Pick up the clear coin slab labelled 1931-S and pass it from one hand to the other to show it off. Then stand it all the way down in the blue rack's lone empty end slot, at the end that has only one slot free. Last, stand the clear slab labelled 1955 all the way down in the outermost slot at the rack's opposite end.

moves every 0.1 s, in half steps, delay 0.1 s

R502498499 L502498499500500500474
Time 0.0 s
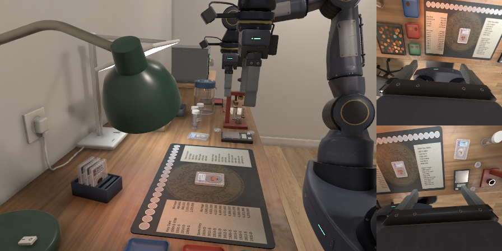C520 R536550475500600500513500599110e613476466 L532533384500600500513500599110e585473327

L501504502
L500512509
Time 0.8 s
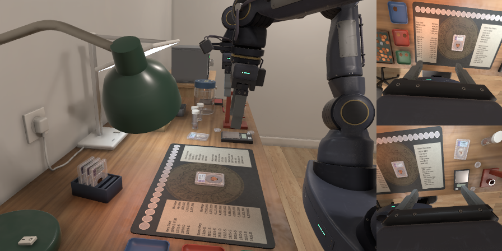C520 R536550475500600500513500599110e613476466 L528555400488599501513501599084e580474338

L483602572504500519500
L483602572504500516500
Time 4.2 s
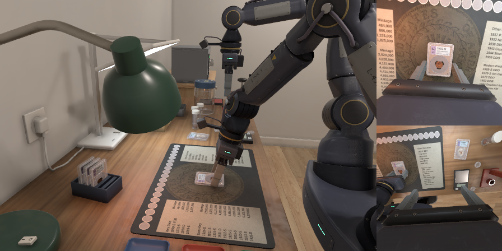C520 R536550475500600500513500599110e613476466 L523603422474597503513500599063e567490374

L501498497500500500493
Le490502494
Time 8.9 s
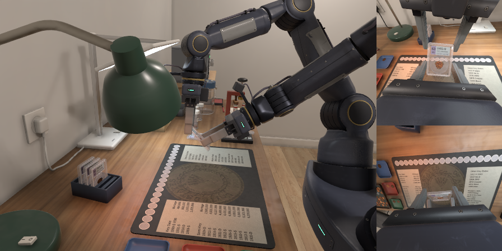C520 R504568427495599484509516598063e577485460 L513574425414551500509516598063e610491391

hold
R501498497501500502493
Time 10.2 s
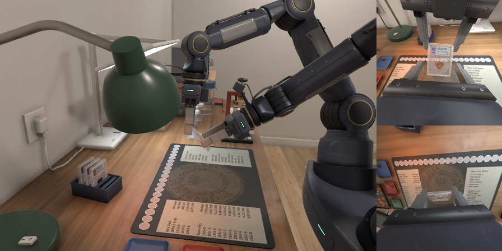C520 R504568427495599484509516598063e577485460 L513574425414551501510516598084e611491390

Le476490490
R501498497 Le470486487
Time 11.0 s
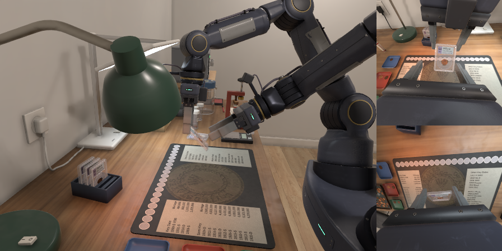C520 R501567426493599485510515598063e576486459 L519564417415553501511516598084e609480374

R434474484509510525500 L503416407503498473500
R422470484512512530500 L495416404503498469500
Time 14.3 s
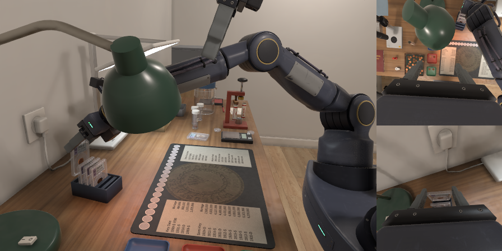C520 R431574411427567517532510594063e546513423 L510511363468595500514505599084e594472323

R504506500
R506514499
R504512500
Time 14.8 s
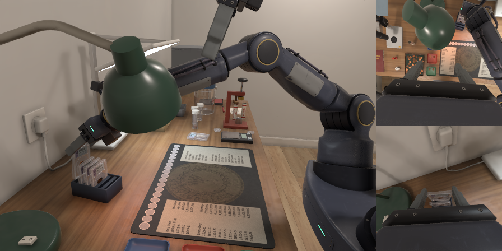C520 R431576411427567517532510594063e546513422 L510511363468595500514505599084e594472323

hold
R501500502
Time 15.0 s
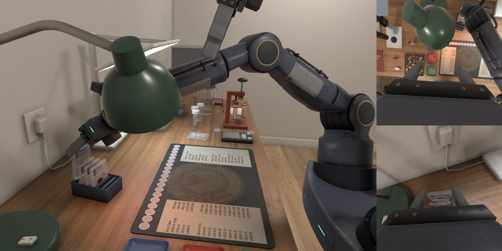C520 R431577411427567517532510594063e546514422 L510511363468595500514505599084e594472323

R501502502
R501502502
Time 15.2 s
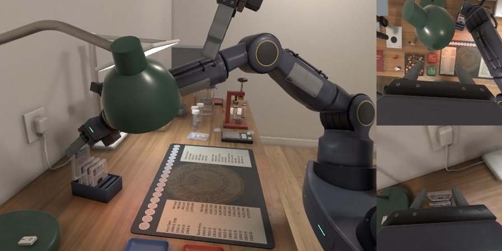C520 R431577411427567517532510594063e546514422 L510511363468595500514505599084e594472323

R502502503503500501500
R503504501506500499500
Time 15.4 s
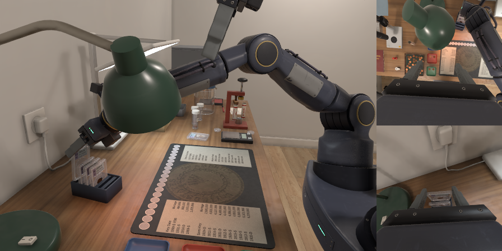C520 R431577412427567517532510594063e545514422 L510511363468595500514505599084e594472323

R503508496508500498500
R500510496508500498500
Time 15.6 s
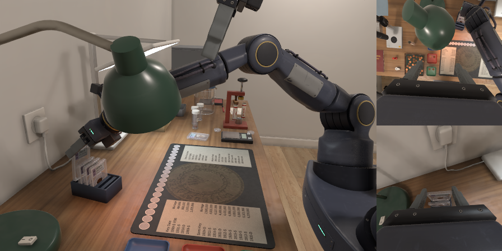C520 R431578412428567519532508594063e545515421 L510511363468595500514505599084e594472323

R500510496508500498500
R501506497
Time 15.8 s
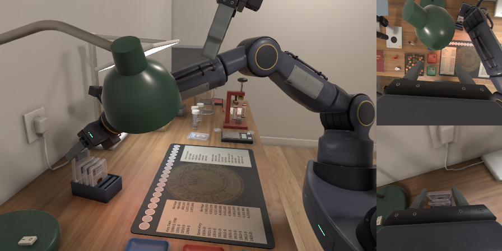C520 R431579411428567521532505595063e544517420 L510511363468595500514505599084e594472323

hold
hold
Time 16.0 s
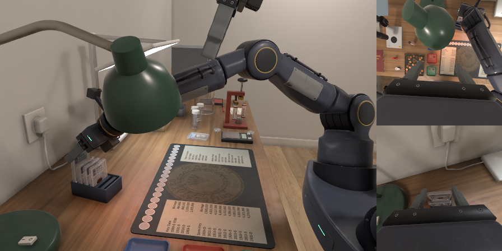C520 R431580411429567522532503595063e544517419 L510511363468595500514505599084e594472323

R502506499502500499500
R501516497503500498500
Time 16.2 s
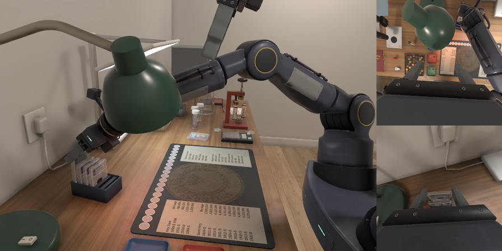C520 R431581411429567522532502595063e544518419 L510511363468595500514505599084e594472323

R501520497503500498500
R502518499504500500500
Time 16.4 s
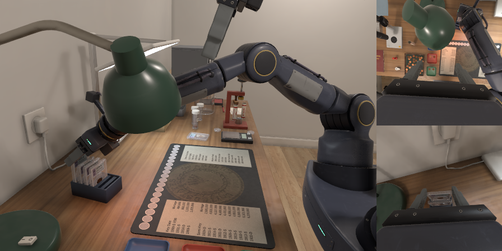C520 R430583410430567523532501595063e543519418 L510511363468595500514505599084e594472323

R503514501
R503510501500500500521
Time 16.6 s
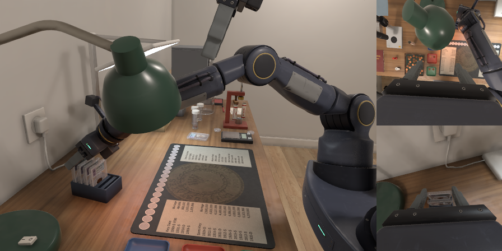C520 R430585410430567524532500595063e543520418 L510511363468595500514505599084e594472323

hold
R503502501 L501500502
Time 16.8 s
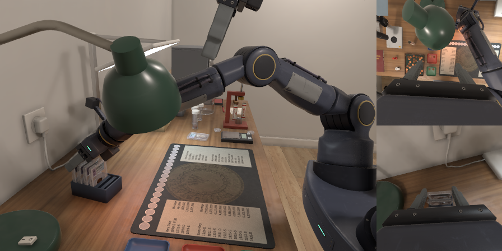C520 R430586410430567524532500595063e543520417 L510511363468595500514505599084e594472323

hold
hold
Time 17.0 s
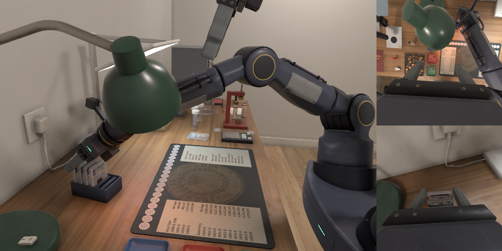C520 R431586410430567524532500595075e543521417 L510511363468595500514505599084e594472323

hold
R503496501
R509486500
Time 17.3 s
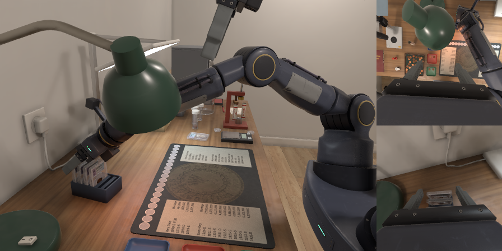C520 R431586410430567524532500595084e543521417 L510511363468595500514505599084e594472323

R517474497
R534454499
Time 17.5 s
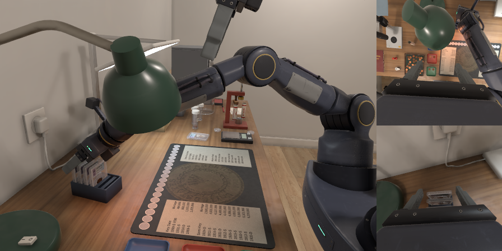C520 R431584410430567524532500595084e544518417 L510511363468595500514505599084e594472323

R550440504
R567434522
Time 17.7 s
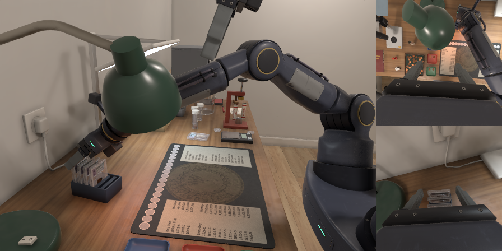C520 R435580410430567524532500595084e548510418 L510511363468595500514505599084e594472323

R579444543
R588462568499500494500 L503498501
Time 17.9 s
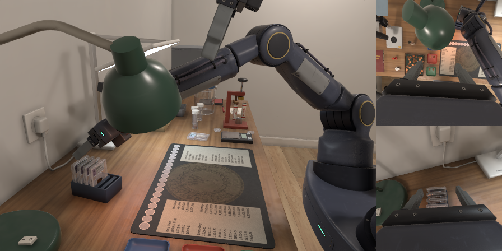C520 R440575411429567524532500595084e551506418 L510511363468595500514505599084e594472323

R591482585496500489500
R589506597491502480500
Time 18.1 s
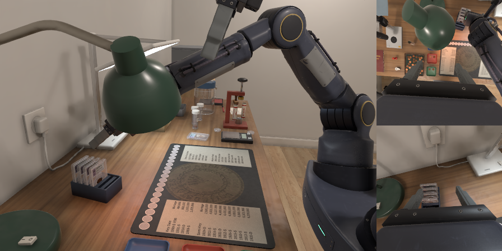C520 R449570418430568523532500595084e559496422 L510511363468595500514505599084e594472323

R584522602488502475500
R584534609486500467500
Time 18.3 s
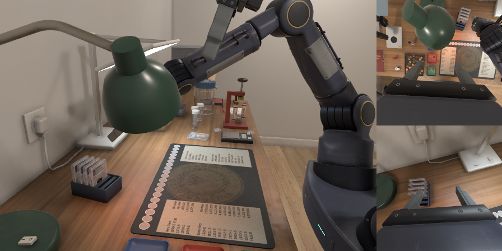C520 R460571430436574521532501595084e566489436 L510511362468595500514505599084e594472323

R581538604485500465500
R580542607485500460500
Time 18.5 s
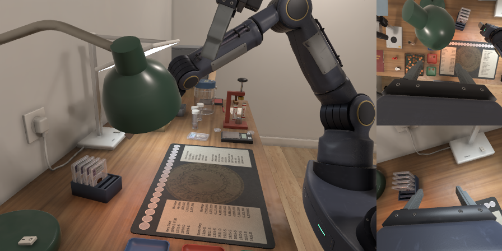C520 R467574438443580518532502595084e567488442 L510511363468595500514505599084e594472323

R577542606485500460500
R574542608486500458500
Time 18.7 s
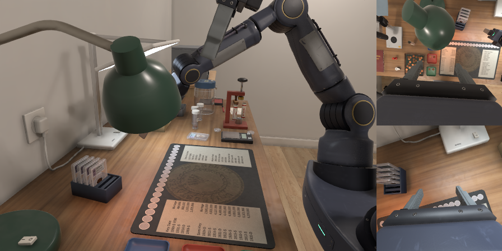C520 R475578449454588514533502594084e569488452 L510511363468595500514505599084e594472323

R575540609486500455500e500534578
R576538611486498450500
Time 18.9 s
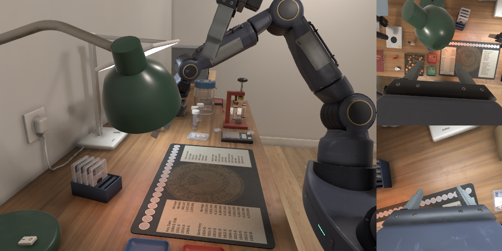C520 R482582460467594509533502594084e571490461 L510511363468595500514505599084e594472323

R573532610485496449500
R571524611485494444500
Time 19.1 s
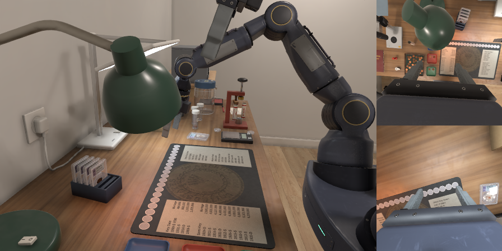C520 R490587472484599504533501594084e570494469 L510511363468595500514505599084e594472323

R570518612484494443500
R564512606486496446500
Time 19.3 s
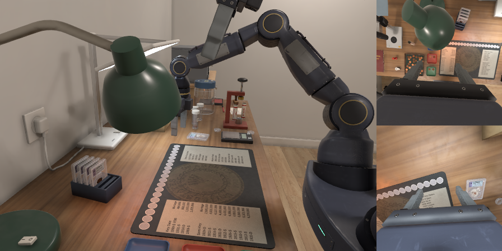C520 R499590487509600497530500595084e564504476 L510511363468595500514505599084e594472323

R556508597488496454500
R542506580491496468500
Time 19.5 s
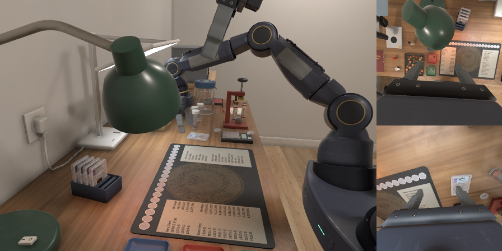C520 R504591495523597492530500596084e562509478 L510511363468595500514505599084e594472323

R530506561496498481500
R518508536500498491500
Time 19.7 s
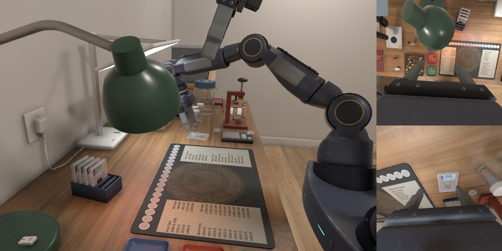C520 R509592506536592489528501596084e557520482 L510511363468595500514505599084e594472323

R508508518
R502504503
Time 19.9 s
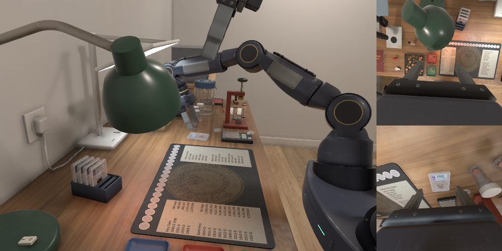C520 R510593509539592489528500596084e557521482 L510511363468595500514505599084e594472323

hold
hold
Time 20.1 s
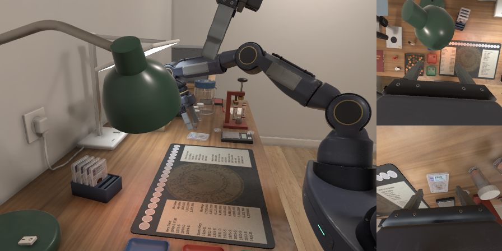C520 R510593509539591489527500596084e557522483 L510511363468595500514505599084e594472323

hold
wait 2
R501498497
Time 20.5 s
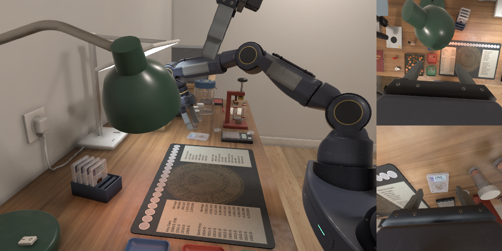C520 R510593509539591489527500596084e557522483 L510511363468595500514505599084e594472323

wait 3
R503508496
R503518496
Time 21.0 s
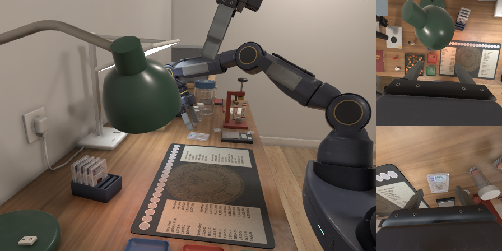C520 R510593509539591489527500596084e556522483 L510511363468595500514505599084e594472323

R504534495
R503544498500502500500
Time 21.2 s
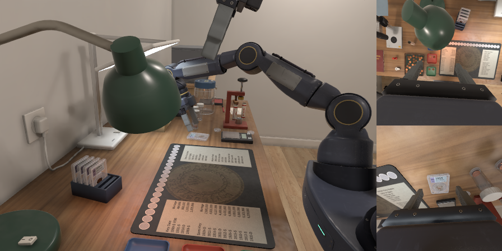C520 R510596509539591489527500596084e556523483 L510511363468595500514505599084e594472323

R503540498
R503526498500500500493
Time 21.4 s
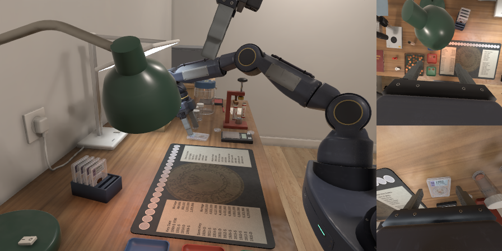C520 R511600509539591489528500596084e556524483 L510511363468595500514505599084e594472323

R503512496
hold
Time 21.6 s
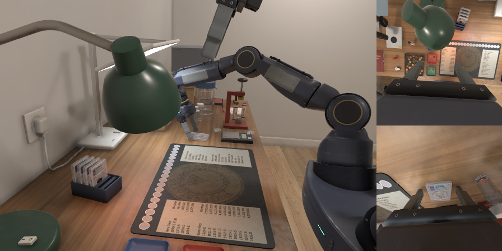C520 R511603509539591489528500596084e555525483 L510511363468595500514505599084e594472323

R501498497500500500493
hold
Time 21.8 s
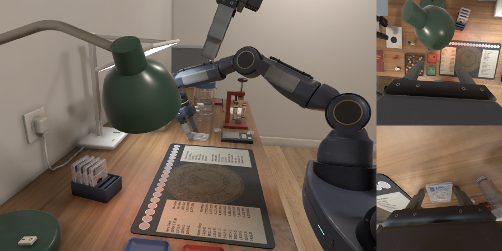C520 R511604509539591489528500596071e555526483 L510511363468595500514505599084e594472323

R502498499500500500493
hold
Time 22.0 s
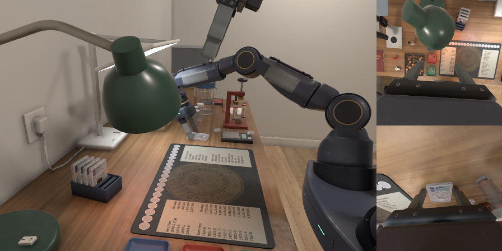C520 R511604508539591489528500596070e555526483 L510511363468595500514505599084e594472323

R502498499500500500493
hold
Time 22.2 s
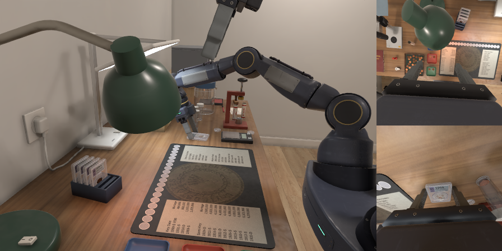C520 R511604509539591489528500596063e555526483 L510511363468595500514505599084e594472323

R502498499501500502493
R501496497
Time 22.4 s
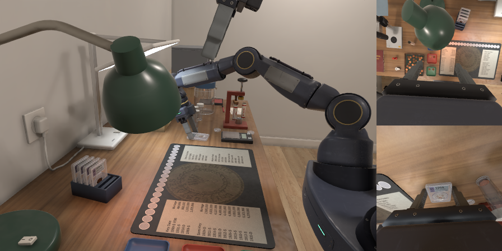C520 R511604509540591489528500596063e555526483 L510511363468595500514505599084e594472323

R500490496
R497480490
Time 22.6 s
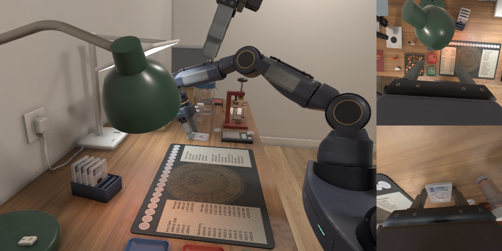C520 R511604508539591489528500596063e556525483 L510511363468595500514505599084e594472323

R486468471502504508500
R472458445506506519500
